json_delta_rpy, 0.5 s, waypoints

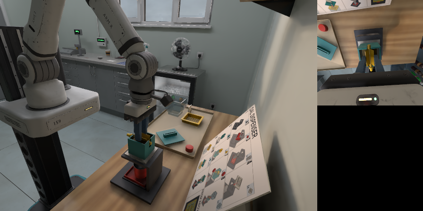R 544 15 1015, -1 -1 -100, 1 -100 1, 24. Base. Camera 791 -349 1322, -42 81 -42, 88 47 4

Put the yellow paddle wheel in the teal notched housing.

{"arm": {"position": {"x": 0.0, "y": 0.0, "z": -10.0}, "rotation": {"roll": 0.0, "pitch": -0.1, "yaw": 0.0}, "grip": 0.00}, "base": {"forward": -0.4, "left": 0.0, "turn_left": 0.0}}
